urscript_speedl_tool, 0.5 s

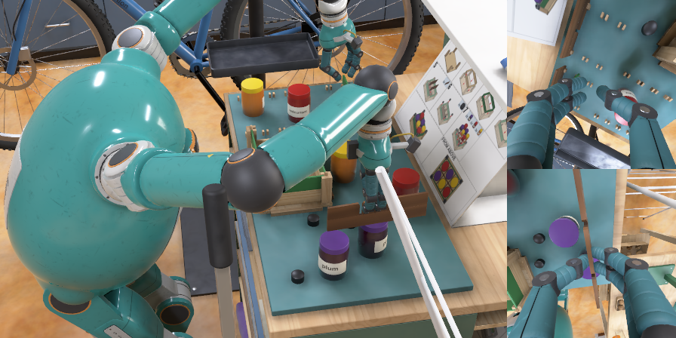R 184 877 1011, 2 99 -12, 14 -12 -98, 0, tips 0 -9 145, 12 6 146, -12 8 146. L 180 892 1508, 17 98 9, -84 19 -51, 12, tips 0 15 145, 12 -14 147, -12 -14 147. Base. Camera 1935, -2 62 79, 100 4 0

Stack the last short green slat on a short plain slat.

speedl(in_tool([0.000, 0.000, 0.000, 0.00, 0.00, 0.00]), a=5) # right
rq_move(255) # right
set_thumb([0.000, 0.000, 0.000]) # right
set_index([0.000, 0.000, 0.000]) # right
set_middle([0.000, 0.000, 0.000]) # right
speedl(in_tool([-0.125, -0.109, 0.149, 0.09, 0.16, 0.70]), a=5) # left
rq_move(231) # left
set_thumb([0.000, 0.000, 0.000]) # left
set_index([0.000, 0.000, 0.000]) # left
set_middle([0.000, 0.000, 0.000]) # left
set_base([0.000, 0.000, 0.000])
